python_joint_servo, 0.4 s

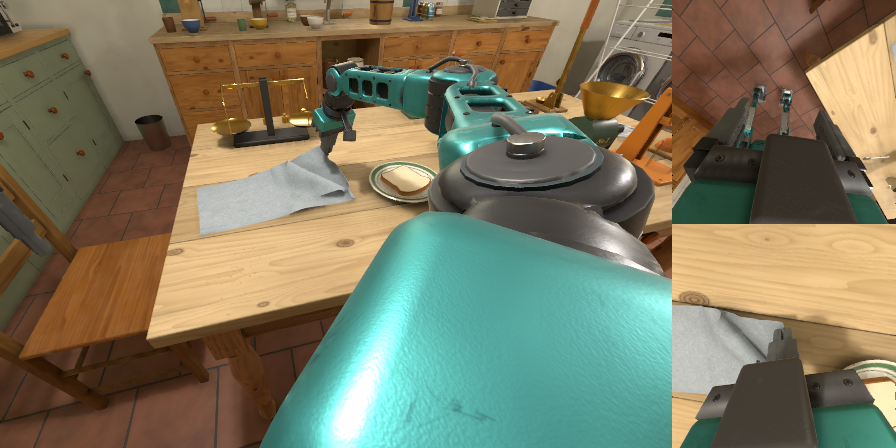R joints 72 76 -78 53 87 -60 3, 470 -691 82, 35 -19 -92, -44 -90 2, 2. L joints 103 5 -86 76 102 -98 73, 451 -42 242, 0 0 -100, 0 -100 0, 94. Torso joints 136. Camera 82 -72 447, 37 -65 -67, -87 -50 0
right.servo_j([1.253, 1.327, -1.356, 0.922, 1.525, -1.043, 0.056])
right.gripper.move(0.002)
left.servo_j([1.804, 0.080, -1.502, 1.327, 1.777, -1.710, 1.272])
left.gripper.move(0.094)
torso.move(0.136)

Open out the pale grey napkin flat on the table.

right.servo_j([1.066, 1.336, -1.355, 0.838, 1.638, -0.716, 0.057])
left.servo_j([1.805, 0.080, -1.501, 1.326, 1.778, -1.711, 1.271])
